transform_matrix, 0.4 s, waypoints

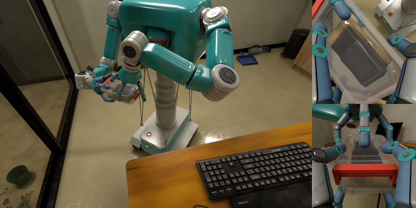R 425 1 134, -6 99 11, 67 12 -73, 78, tips 0 -46 123, 46 0 123, 0 45 123, -45 0 123. L 420 70 152, -3 -34 -94, -99 -8 6, 97, tips 0 55 122, 78 0 121, 0 -55 122, -78 0 121. Camera 804 476 565, -60 -43 -67, -54 84 -4
right matrix: 0.742 0.668 -0.055 0.425 -0.036 0.122 0.992 0.001 0.670 -0.734 0.114 0.134; gripper: 0.078; thumb: 0.000 -0.046 0.123; index: 0.046 0.000 0.123; middle: 0.000 0.045 0.123; ring: -0.045 0.000 0.123
left matrix: 0.097 -0.995 -0.029 0.420 -0.937 -0.081 -0.341 0.070 0.337 0.061 -0.940 0.152; gripper: 0.097; thumb: 0.000 0.055 0.122; index: 0.078 0.000 0.121; middle: 0.000 -0.055 0.122; ring: -0.078 0.000 0.121

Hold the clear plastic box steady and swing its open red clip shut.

right matrix: 0.743 0.667 -0.054 0.425 -0.038 0.122 0.992 0.001 0.668 -0.735 0.116 0.134; gripper: 0.063; thumb: 0.000 -0.020 0.117; index: 0.004 0.002 0.108; middle: -0.001 0.002 0.108; ring: -0.003 0.002 0.107
left matrix: 0.097 -0.995 -0.027 0.420 -0.937 -0.082 -0.340 0.075 0.336 0.059 -0.940 0.155; gripper: 0.126; thumb: 0.000 0.072 0.123; index: 0.095 0.000 0.109; middle: 0.000 -0.074 0.123; ring: -0.095 0.000 0.109
